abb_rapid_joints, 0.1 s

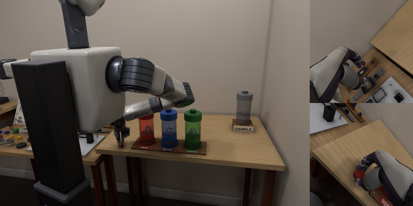R joints 66 7 -119 118 15 -79 100, 312 86 842, 0 0 -100, 86 51 0, 22, tips 15 29 124, 24 65 126, 5 66 125, -9 40 62, -21 39 56. L joints 118 91 -114 125 69 -62 38, 467 390 1093, 1 0 -100, -100 0 -1, 32, tips 15 -24 124, 24 -70 125, 6 -70 125, -10 -40 66, -22 -39 60. Torso joints 772. Base. Camera -494 -608 1391, 83 48 -30, 48 -87 -5
T_ROB_R: MoveAbsJ [66.5,7.2,-119.1,118.0,15.4,-79.3,99.9], vmax, fine, tool0;
T_ROB_R: g_MoveTo 21.6;
T_ROB_R: Set_thumb [15.0,29.0,124.1];
T_ROB_R: Set_index [24.3,64.7,125.5];
T_ROB_R: Set_middle [5.4,66.3,125.1];
T_ROB_R: Set_ring [-9.4,40.4,62.1];
T_ROB_R: Set_little [-20.7,39.2,56.2];
T_ROB_L: MoveAbsJ [117.6,91.3,-114.3,124.8,68.9,-62.2,38.5], vmax, fine, tool0;
T_ROB_L: g_MoveTo 31.6;
T_ROB_L: Set_thumb [14.8,-23.5,124.0];
T_ROB_L: Set_index [23.7,-70.0,125.4];
T_ROB_L: Set_middle [6.2,-70.2,125.3];
T_ROB_L: Set_ring [-10.3,-40.0,65.8];
T_ROB_L: Set_little [-21.8,-38.7,59.8];
Set_torso [771.6];
Set_base [0.0,0.0,0.0];

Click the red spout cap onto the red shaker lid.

T_ROB_R: MoveAbsJ [66.3,8.6,-115.5,120.7,17.0,-81.9,97.1], vmax, fine, tool0;
T_ROB_R: g_MoveTo 6.9;
T_ROB_R: Set_thumb [17.0,51.0,116.7];
T_ROB_R: Set_index [22.3,53.4,122.0];
T_ROB_R: Set_middle [5.4,54.9,121.1];
T_ROB_R: Set_ring [-10.0,40.4,59.4];
T_ROB_R: Set_little [-20.5,39.7,54.6];
T_ROB_L: MoveAbsJ [117.7,91.3,-114.3,124.8,69.0,-62.3,38.5], vmax, fine, tool0;
T_ROB_L: g_MoveTo 31.4;
T_ROB_L: Set_thumb [15.0,-23.9,124.0];
T_ROB_L: Set_index [23.7,-70.4,125.0];
T_ROB_L: Set_middle [6.1,-70.9,125.3];
T_ROB_L: Set_ring [-10.4,-39.9,65.7];
T_ROB_L: Set_little [-21.5,-38.7,59.9];
Set_base [0.1,-0.1,0.0];
